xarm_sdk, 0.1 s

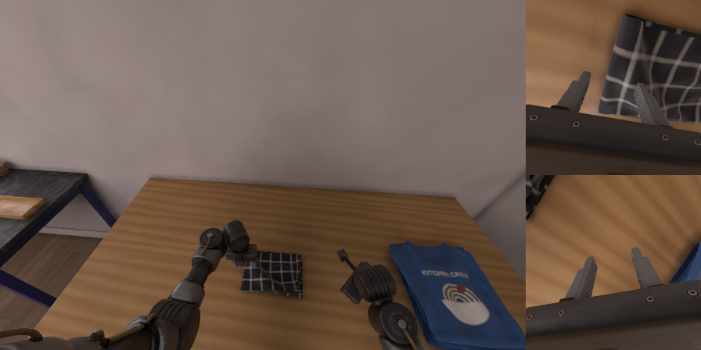R 441 -249 931, 37 -6 -93, 71 -62 33, 50. L 495 125 844, 0 -9 -100, 1 -100 9, 64. Base. Head 7 41. Camera 134 10 1649, 75 9 -66, 12 -99 0
right.set_servo_cartesian([441.2, -248.6, 931.0, 160.3, -10.8, 52.8])
right.set_gripper_position(387)
left.set_servo_cartesian([495.0, 124.8, 844.0, 174.7, 0.3, 0.8])
left.set_gripper_position(492)
base.move(0.0, 0.0, 0.0)
head.move(7.0, 41.3)

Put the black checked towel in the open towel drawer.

right.set_servo_cartesian([441.1, -248.5, 931.1, 160.3, -10.8, 52.8])
left.set_servo_cartesian([495.2, 125.3, 844.1, 174.9, -0.1, 0.8])
